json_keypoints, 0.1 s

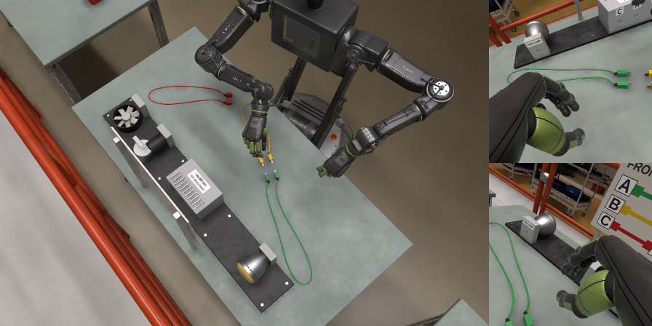R 524 113 201, 26 36 -90, 94 12 32, 22, tips 15 28 124, 24 65 126, 6 66 125, -10 41 66, -21 39 60. L 423 333 158, -5 -32 -95, -99 12 1, 25, tips 15 -27 124, 23 -67 125, 6 -66 125, -10 -40 66, -21 -39 60. Base. Camera 1142 547 1787, -31 -26 -91, -58 81 -3
{"right": {"points": [492.3, 70.3, 308.5, 503.8, 110.6, 194.1, 543.5, 115.6, 207.6], "thumb": [15.2, 28.2, 124.3], "index": [23.8, 65.4, 125.7], "middle": [5.8, 65.6, 125.4], "ring": [-9.8, 40.6, 66.0], "little": [-21.4, 38.7, 59.7]}, "left": {"points": [428.4, 371.2, 271.6, 400.6, 335.7, 158.1, 445.0, 330.2, 157.8], "thumb": [15.0, -26.7, 124.3], "index": [23.4, -66.5, 125.3], "middle": [6.1, -66.5, 125.3], "ring": [-9.9, -40.2, 66.3], "little": [-20.9, -38.8, 59.8]}, "base": [0.0, 0.0, 0.000]}

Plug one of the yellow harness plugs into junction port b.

{"right": {"points": [478.2, 52.6, 257.5, 480.4, 96.2, 143.7, 521.6, 87.1, 149.0], "index": [23.4, 64.7, 125.3], "middle": [5.8, 65.7, 125.5], "ring": [-9.8, 40.7, 65.9], "little": [-21.2, 38.7, 59.6]}, "left": {"points": [428.4, 371.4, 271.3, 400.8, 335.7, 157.9, 444.9, 330.1, 157.6], "thumb": [14.7, -26.1, 124.4], "index": [23.6, -66.1, 125.5], "middle": [6.0, -66.5, 125.2], "ring": [-10.3, -40.3, 66.4], "little": [-21.3, -38.6, 60.0]}}
